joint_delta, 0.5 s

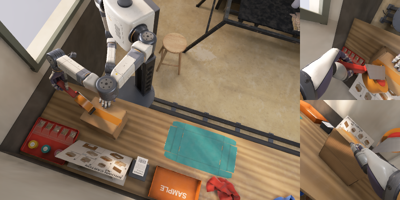R joints -4 0 -55 99 -15 -40 12, 345 183 944, 25 26 -93, 65 67 36, 30, tips 55 104 75, 27 143 96, 4 154 101, -18 145 97, -40 123 85. L joints 93 23 -93 97 73 -87 -4, 547 80 1203, 14 64 -75, -35 75 57, 15, tips 9 -32 123, 19 -61 125, 6 -64 127, -12 -52 121, -27 -56 109. Torso joints 908. Base. Camera 510 734 2241, -28 -26 -92, -79 61 6

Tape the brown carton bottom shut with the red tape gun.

R510495500487514474496485t500500500i500496505m500489511r500497503l500500500 L483530513529473549518485t512463483i501524489m499517492r501505497l500500500 B500500500
